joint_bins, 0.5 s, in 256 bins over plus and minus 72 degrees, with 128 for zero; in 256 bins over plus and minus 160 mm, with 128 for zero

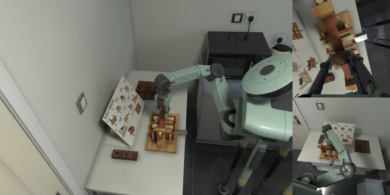R joints 67 118 -70 109 -57 98 149, 635 -33 206, 0 0 -100, -98 18 0, 39. Torso joints 608. Base. Camera 368 864 1227, 28 -67 -69, -94 -32 -7

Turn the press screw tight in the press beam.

128 128 128 128 128 128 128 119 128 128 128 128
